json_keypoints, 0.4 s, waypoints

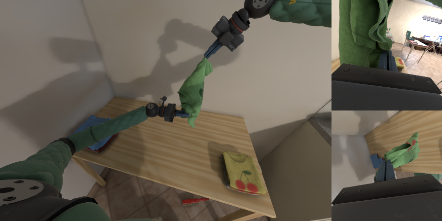R 710 -20 1407, 24 53 -81, -3 -83 -56, 2. L 637 25 1107, 2 -100 4, -100 -3 -3, 2. Base. Camera 145 22 1555, 73 19 -66, 25 -97 0
{"right": {"points": [681.4, -84.1, 1504.5, 710.7, -10.9, 1413.4, 709.9, -29.1, 1401.2]}, "left": {"points": [634.1, 145.3, 1102.6, 625.7, 25.2, 1106.9, 648.2, 25.8, 1107.6]}, "base": [0.0, 0.0, 0.000]}

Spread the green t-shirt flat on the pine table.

{"right": {"points": [682.9, -137.2, 1487.7, 703.3, -56.5, 1400.6, 698.9, -71.5, 1388.0]}, "left": {"points": [628.7, 192.6, 1159.5, 630.8, 74.4, 1136.7, 650.6, 76.0, 1138.7]}, "base": [-0.1, 0.0, 0.001]}
